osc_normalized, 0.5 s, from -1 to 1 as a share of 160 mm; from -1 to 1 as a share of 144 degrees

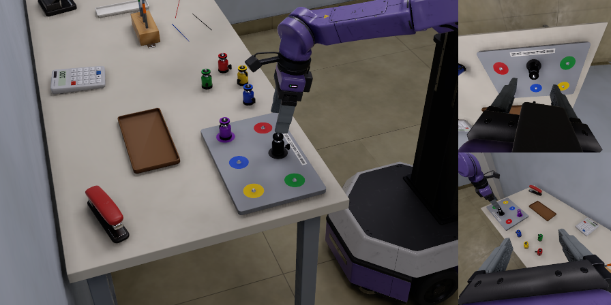R 510 -160 310, 58 60 -55, 79 -59 19, 94. L 577 268 115, 21 1 -98, 26 96 6, 70. Camera 982 1301 946, -20 -74 -64, -95 30 -5

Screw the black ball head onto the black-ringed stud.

[0.000, 0.000, 0.000, 0.000, 0.000, 0.000, -1.00, -0.233, -0.006, 0.394, 0.007, -0.131, 0.001, -0.49]
